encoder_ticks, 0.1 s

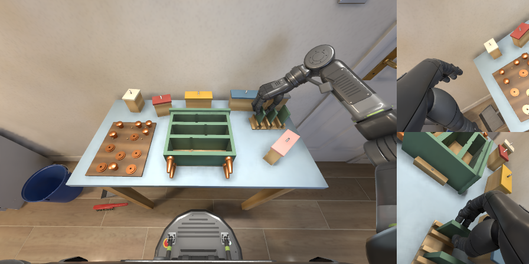R joints 80 49 -59 74 108 -90 -65, 534 -266 83, 0 0 -100, -1 100 0, 18, tips 15 31 124, 24 64 126, 6 64 126, -10 40 66, -22 39 60. L joints 37 110 16 108 112 -91 22, 329 419 367, 0 0 -100, -100 0 0, 96, tips 15 12 123, 21 -106 124, 4 -106 125, -13 -107 122, -28 -104 102. Torso joints 212. Base. Head 0 46. Camera 132 1 470, 60 0 -80, 0 -100 0
2960,2600,1378,2894,3280,1026,1306,18,15,31,124,24,64,126,6,64,126,-10,40,66,-22,39,60,2469,3302,2225,3272,3318,1009,2297,96,15,12,123,21,-106,124,4,-106,125,-13,-107,122,-28,-104,102,212,0,0,2048,2049,2570

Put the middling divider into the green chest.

2966,2605,1362,2897,3289,1036,1303,18,15,30,125,24,63,125,6,64,125,-10,41,66,-21,39,59,2469,3304,2226,3270,3320,1009,2296,96,15,12,123,21,-106,124,4,-106,125,-13,-107,122,-28,-104,102,211,0,0,2048,2049,2570
